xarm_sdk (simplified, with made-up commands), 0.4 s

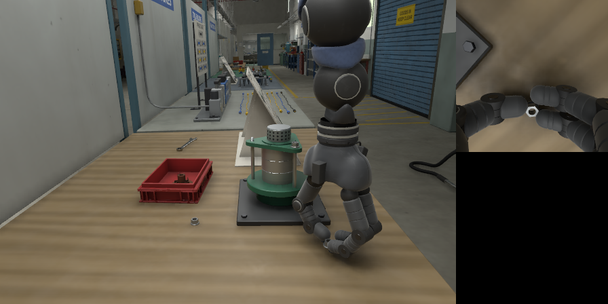R 341 -673 11, 1 0 -100, 51 86 1, 5, tips 0 -17 159, 15 7 158, -15 15 161. Base. Camera 857 -640 329, -88 -37 -29, -37 93 -4
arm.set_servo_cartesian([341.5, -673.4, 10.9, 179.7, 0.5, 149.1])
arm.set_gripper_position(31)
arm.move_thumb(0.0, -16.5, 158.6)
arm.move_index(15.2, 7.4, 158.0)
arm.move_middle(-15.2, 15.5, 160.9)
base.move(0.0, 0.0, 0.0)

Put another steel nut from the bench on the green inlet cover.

arm.set_servo_cartesian([341.3, -673.4, 32.6, 179.7, 0.5, 149.1])
arm.set_gripper_position(0)
arm.move_thumb(0.0, -11.6, 155.7)
arm.move_index(15.2, 7.1, 157.8)
arm.move_middle(-15.2, 8.1, 157.5)
base.move(-0.1, 0.1, 0.0)
